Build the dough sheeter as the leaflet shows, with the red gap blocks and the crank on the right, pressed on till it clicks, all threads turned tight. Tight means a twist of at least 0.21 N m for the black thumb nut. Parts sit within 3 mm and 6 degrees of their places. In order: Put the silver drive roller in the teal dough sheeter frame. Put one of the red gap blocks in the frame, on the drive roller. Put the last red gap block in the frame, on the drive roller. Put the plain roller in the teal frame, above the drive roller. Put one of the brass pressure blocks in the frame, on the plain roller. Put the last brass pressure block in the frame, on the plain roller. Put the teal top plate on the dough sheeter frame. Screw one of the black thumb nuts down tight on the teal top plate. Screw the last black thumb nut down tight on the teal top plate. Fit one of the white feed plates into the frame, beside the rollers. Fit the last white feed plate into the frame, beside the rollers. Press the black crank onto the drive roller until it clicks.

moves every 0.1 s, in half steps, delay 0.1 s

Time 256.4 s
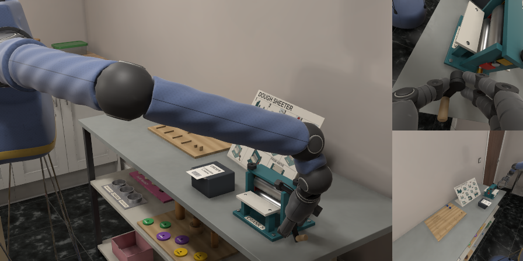C520 R561678555491576564566456561019t500476676i515518678m485517677e461564500

R537512508534496517500t500521492i500482493m500484494
R537512512534496517500t500519493i500484494m500486495
R536514515532496517500t500521492i500482493m500484494
R534514519532498517500t500524490i500480492m500482492e565610621
R523516524528498516500t500525489i500479491m500481492e544618601
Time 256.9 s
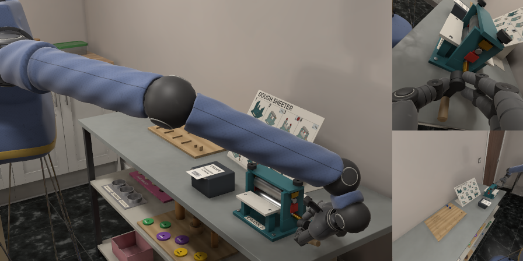C520 R572681558478550583571450549019t500476676i515518678m485517677e481581527

R509518522522498513500e523616580
R498510516513498506500
hold
hold
R495494503
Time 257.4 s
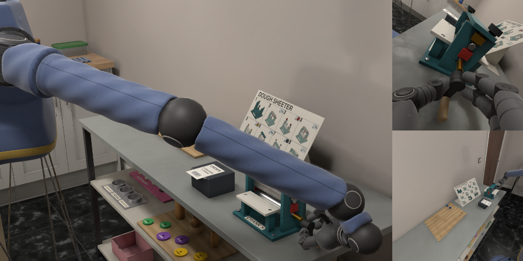C520 R573684561473540588574449545019t500476676i515518678m485516677e484593535

R497496506
R498494512508496503500e506558541
R498492516516494504500e505586559
R492496513512494504500e503576551
Re500546528
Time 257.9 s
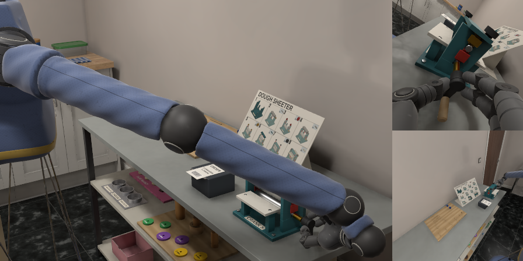C520 R574684563469533589573448545019t500476676i515518678m485516677e485601541

hold
hold
hold
hold
hold
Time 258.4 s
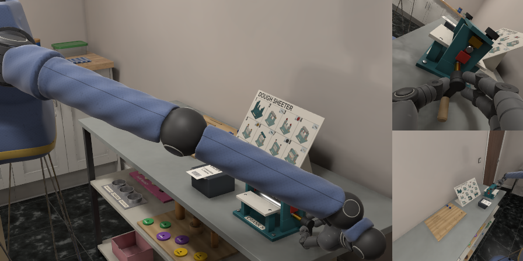C520 R574684563469533589573448544019t500476676i515518678m485516677e485601541

R489490506
hold
hold
Rt500522491i500481492m500483493
Rt500517494i500485494m500487495
hold
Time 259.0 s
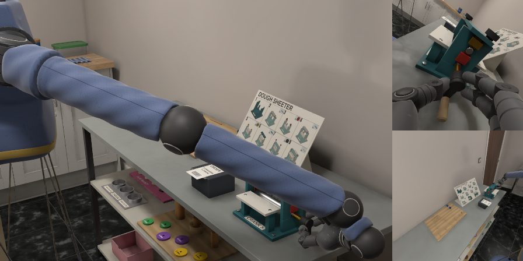C520 R573683563469533589573448544019t500476676i515518678m485516677e484599539

R491496507
R490496511e497514504
R488494514e495506493
R488494512t500519493i500484494e495506493
R490494511t500518493i500485494e499514506
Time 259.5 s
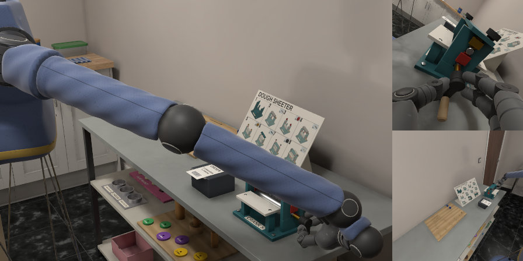C520 R572683565469533589573448544019t500476676i515518678m485516677e483596535

Rt500520492i500483493m500485494
Rt500517493i500485494m500487495
hold
hold
hold
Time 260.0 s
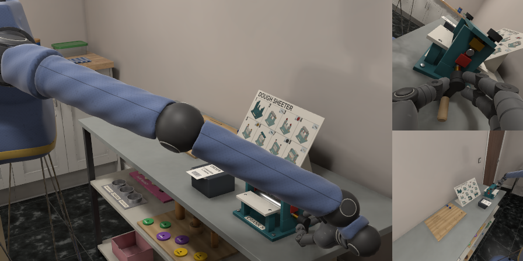C520 R572684566469533589573448544019t500475676i515518678m485516677e483596534

R496494499
hold
R496494499
R496494501
hold
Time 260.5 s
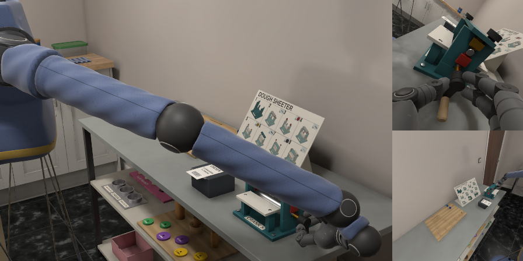C520 R572683565469533589573448544019t500475676i515518678m485516677e483596534

hold
R493494507
R488494512
R487494516
R488494514
